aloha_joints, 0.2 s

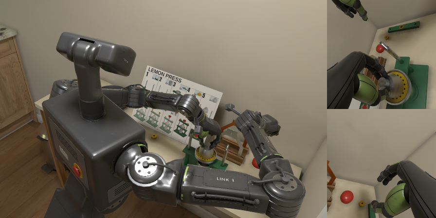R joints 103 58 -104 110 41 -61 77, 587 -270 262, 32 -4 -95, 94 -12 33, 43, tips 15 19 124, 23 77 125, 6 77 125, -10 40 66, -21 39 59. L joints 65 2 -68 99 37 -89 46, 444 -128 188, 1 2 -100, -82 58 0, 23, tips 15 -27 124, 24 -64 125, 6 -66 124, -10 -43 56, -22 -42 51. Torso joints 468. Base. Camera -259 -548 977, 56 55 -62, 73 -68 7
[1.131, 0.040, -1.183, 1.734, 0.654, -1.556, 0.795, 0.24, 0.015, -0.027, 0.124, 0.024, -0.064, 0.125, 0.006, -0.066, 0.124, -0.010, -0.043, 0.056, -0.022, -0.042, 0.051, 1.792, 1.008, -1.824, 1.918, 0.713, -1.058, 1.336, 0.45, 0.015, 0.019, 0.124, 0.023, 0.077, 0.125, 0.006, 0.077, 0.125, -0.010, 0.040, 0.066, -0.021, 0.039, 0.059, 0.468, 0.000, 0.000, 0.000]

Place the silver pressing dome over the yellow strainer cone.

[1.164, 0.046, -1.150, 1.783, 0.654, -1.581, 0.809, 0.37, 0.015, -0.021, 0.124, 0.024, -0.074, 0.125, 0.006, -0.071, 0.125, -0.010, -0.041, 0.061, -0.022, -0.040, 0.056, 1.725, 1.002, -1.840, 1.897, 0.609, -1.118, 1.521, 0.50, 0.015, 0.015, 0.124, 0.024, 0.078, 0.125, 0.006, 0.078, 0.125, -0.010, 0.041, 0.066, -0.021, 0.039, 0.060, 0.468, 0.000, 0.000, 0.000]
